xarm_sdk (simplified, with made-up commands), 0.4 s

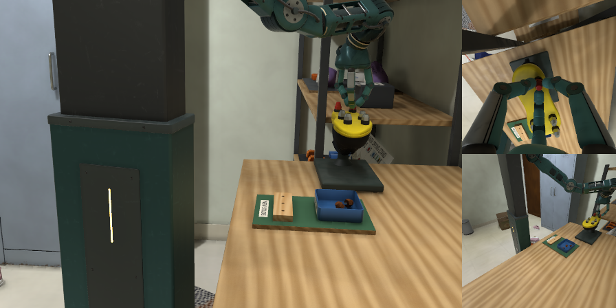R 486 -367 1014, 8 -7 -99, -55 -83 2, 14, tips 0 -15 153, 13 8 152, -14 8 152. Base. Camera -880 -432 1207, 93 28 -25, 29 -96 1
arm.set_servo_cartesian([486.4, -366.8, 1013.9, 179.1, -5.9, -33.4])
arm.set_gripper_position(80)
arm.move_thumb(0.0, -14.6, 152.7)
arm.move_index(13.5, 7.8, 152.3)
arm.move_middle(-13.5, 7.8, 152.3)
base.move(0.0, 0.0, 0.0)

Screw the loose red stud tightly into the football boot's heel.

arm.set_servo_cartesian([486.0, -367.4, 1012.7, 179.1, -5.9, -35.8])
arm.set_gripper_position(0)
arm.move_thumb(0.0, -9.6, 151.1)
arm.move_index(9.0, 5.4, 151.1)
arm.move_middle(-9.3, 5.6, 151.1)
base.move(0.1, 0.0, 0.0)
